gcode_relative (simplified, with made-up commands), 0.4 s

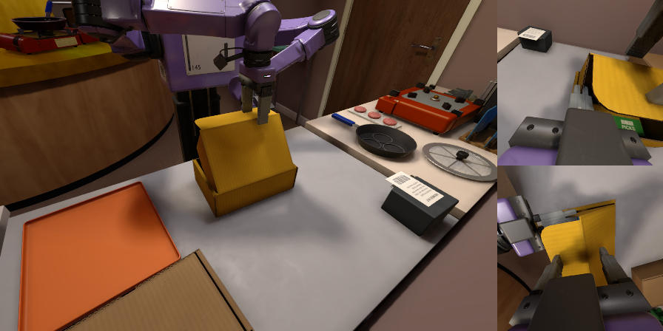R 509 -30 212, 2 0 -100, 100 0 2, 72. L 502 40 133, 93 1 -37, 2 -100 2, 2. Base. Camera 981 -323 467, -68 40 -62, 49 87 4

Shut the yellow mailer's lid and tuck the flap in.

T1 G91 G1 X2.0 Y0.3 Z-5.0 A-0.1 B0.7 C0.1 S70.9
T2 G91 G1 X0.0 Y0.0 Z0.0 A0.0 B0.0 C0.0 S0.0
